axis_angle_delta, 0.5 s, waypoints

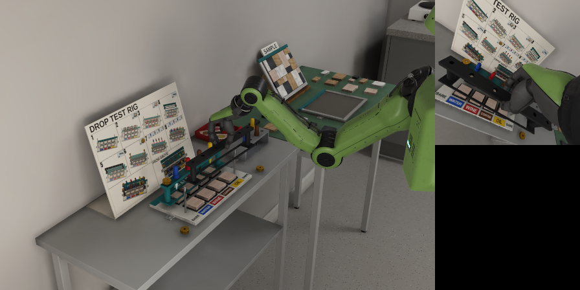R 610 -313 181, 0 0 -100, 86 -50 0, 23, tips 15 27 124, 24 65 125, 6 65 125, -10 42 56. Base. Camera 442 1168 972, 11 -88 -47, -99 -12 0

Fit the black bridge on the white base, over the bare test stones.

position: 0.1 0.1 0.0; rotation: 0.40 0.25 0.88 0.1; gripper: 0.8; thumb: 0.2 1.9 -0.6; index: -0.1 -1.0 -0.3; middle: -0.1 -0.9 -0.4; ring: 0.0 0.0 0.0
base: -0.1 0.0 -0.8
